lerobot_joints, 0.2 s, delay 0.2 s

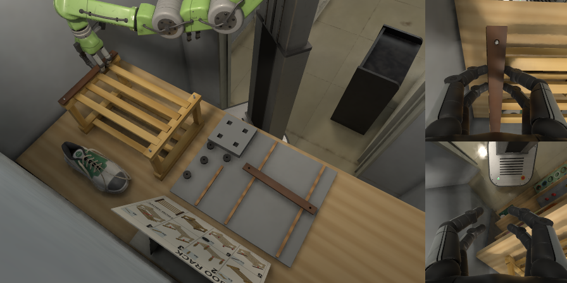R joints -17 -56 39 127 126 140 52, 222 -156 145, 0 0 -100, 0 100 0, 42, tips 18 -29 147, 18 29 147, -18 29 147, -18 -28 147. L joints -26 38 29 35 134 127 108, 599 -55 202, -1 1 -100, -61 79 1, 23, tips 18 19 146, 18 -20 146, -18 -19 146, -18 19 146. Torso joints 829. Base. Camera 436 849 1024, -13 -48 -87, -94 33 -4
{"right_j1.pos": -16.6, "right_j2.pos": -55.8, "right_j3.pos": 38.5, "right_j4.pos": 126.6, "right_j5.pos": 125.7, "right_j6.pos": 140.5, "right_j7.pos": 52.3, "right_grip.pos": 33, "right_thumb_x.pos": 18.4, "right_thumb_y.pos": -29.1, "right_thumb_z.pos": 147.0, "right_index_x.pos": 18.4, "right_index_y.pos": 28.8, "right_index_z.pos": 146.6, "right_middle_x.pos": -18.4, "right_middle_y.pos": 28.8, "right_middle_z.pos": 146.8, "right_ring_x.pos": -18.4, "right_ring_y.pos": -28.5, "right_ring_z.pos": 146.7, "left_j1.pos": -26.0, "left_j2.pos": 37.6, "left_j3.pos": 29.0, "left_j4.pos": 34.9, "left_j5.pos": 134.5, "left_j6.pos": 127.4, "left_j7.pos": 108.0, "left_grip.pos": 18, "left_thumb_x.pos": 18.4, "left_thumb_y.pos": 19.0, "left_thumb_z.pos": 145.8, "left_index_x.pos": 18.4, "left_index_y.pos": -19.7, "left_index_z.pos": 145.5, "left_middle_x.pos": -18.4, "left_middle_y.pos": -19.4, "left_middle_z.pos": 145.8, "left_ring_x.pos": -18.4, "left_ring_y.pos": 19.2, "left_ring_z.pos": 145.8, "t1.pos": 829.2, "forward.pos": 0.0, "left.pos": 0.0, "turn_left.pos": 0.0}

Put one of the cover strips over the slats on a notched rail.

{"right_j1.pos": -16.6, "right_j2.pos": -55.8, "right_j3.pos": 38.5, "right_j4.pos": 126.6, "right_j5.pos": 125.7, "right_j6.pos": 140.5, "right_j7.pos": 52.3, "right_grip.pos": 33, "right_thumb_x.pos": 18.4, "right_thumb_y.pos": -29.1, "right_thumb_z.pos": 147.1, "right_index_x.pos": 18.4, "right_index_y.pos": 29.6, "right_index_z.pos": 146.6, "right_middle_x.pos": -18.4, "right_middle_y.pos": 28.6, "right_middle_z.pos": 146.9, "right_ring_x.pos": -18.4, "right_ring_y.pos": -28.1, "right_ring_z.pos": 146.8, "left_j1.pos": -26.0, "left_j2.pos": 37.5, "left_j3.pos": 28.9, "left_j4.pos": 35.0, "left_j5.pos": 134.6, "left_j6.pos": 127.3, "left_j7.pos": 108.1, "left_grip.pos": 23, "left_thumb_x.pos": 18.4, "left_thumb_y.pos": 22.8, "left_thumb_z.pos": 145.9, "left_index_x.pos": 18.4, "left_index_y.pos": -23.0, "left_index_z.pos": 146.0, "left_middle_x.pos": -18.4, "left_middle_y.pos": -22.7, "left_middle_z.pos": 146.3, "left_ring_x.pos": -18.4, "left_ring_y.pos": 22.7, "left_ring_z.pos": 145.9, "t1.pos": 829.1, "forward.pos": 0.0, "left.pos": 0.1, "turn_left.pos": 0.0}
